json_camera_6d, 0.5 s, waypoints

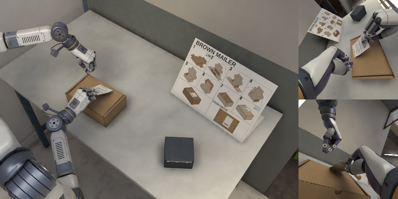R -252 -34 1397, 51 -28 81, 37 -78 -50, 0, tips 16 41 124, 19 51 126, 6 45 63, -10 43 56, -22 42 51. L -282 -131 1458, 0 62 79, -96 -22 17, 0, tips 15 -42 124, 24 -50 125, 6 -50 125, -10 -41 60, -22 -40 55. Base. Camera 1219, 0 -62 -79
{"right": {"position": [-0.252, -0.034, 1.397], "rotation": [-0.774, -0.558, 0.300, 0.370, -0.782, -0.501], "gripper": 0.000, "thumb": [0.016, 0.041, 0.124], "index": [0.019, 0.051, 0.126], "middle": [0.006, 0.045, 0.063], "ring": [-0.010, 0.043, 0.056], "little": [-0.022, 0.042, 0.051]}, "left": {"position": [-0.282, -0.131, 1.458], "rotation": [-0.282, 0.756, -0.591, -0.959, -0.222, 0.174], "gripper": 0.000, "thumb": [0.015, -0.042, 0.124], "index": [0.024, -0.050, 0.125], "middle": [0.006, -0.050, 0.125], "ring": [-0.010, -0.041, 0.060], "little": [-0.022, -0.040, 0.055]}, "base": [0.000, 0.000, 0.000]}

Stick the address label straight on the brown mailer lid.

{"right": {"position": [-0.261, -0.002, 1.418], "rotation": [-0.775, -0.557, 0.299, 0.370, -0.783, -0.500], "gripper": 0.000, "thumb": [0.020, 0.050, 0.121], "index": [0.019, 0.040, 0.121], "middle": [0.006, 0.045, 0.063], "ring": [-0.010, 0.043, 0.055], "little": [-0.021, 0.041, 0.051]}, "left": {"position": [-0.282, -0.131, 1.458], "rotation": [-0.282, 0.756, -0.591, -0.959, -0.222, 0.174], "gripper": 0.000, "thumb": [0.015, -0.044, 0.123], "index": [0.023, -0.049, 0.125], "middle": [0.006, -0.049, 0.124], "ring": [-0.010, -0.041, 0.061], "little": [-0.021, -0.040, 0.055]}, "base": [0.000, 0.000, 0.000]}
